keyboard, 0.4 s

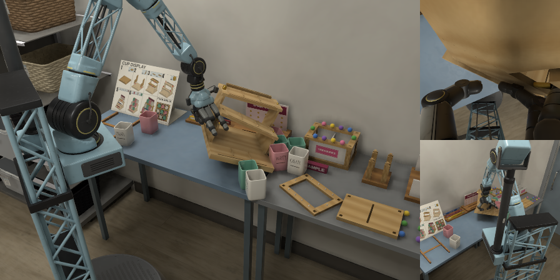R -51 838 1504, 14 99 -5, 55 -12 -82, 30, tips 0 -27 158, 30 124 158, 0 27 163, -30 124 157. Base. Camera 1020, -2 52 85, 100 3 0

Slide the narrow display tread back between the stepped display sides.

> a3 r1 z4 index 0 3 -3 middle 0 -2 -2
